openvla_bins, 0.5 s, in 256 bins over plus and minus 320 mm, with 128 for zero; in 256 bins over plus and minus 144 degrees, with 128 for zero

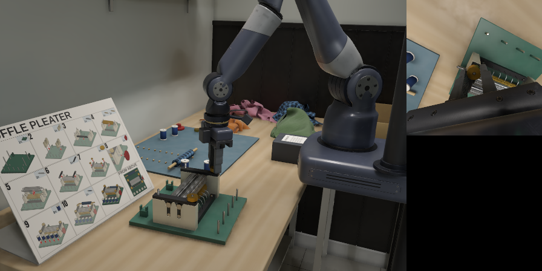R 33 86 1053, -2 95 31, 38 29 -88, 24. Base. Camera 510, 2 -95 -31

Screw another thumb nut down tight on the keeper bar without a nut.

128 128 128 129 87 115 79 128 128 128
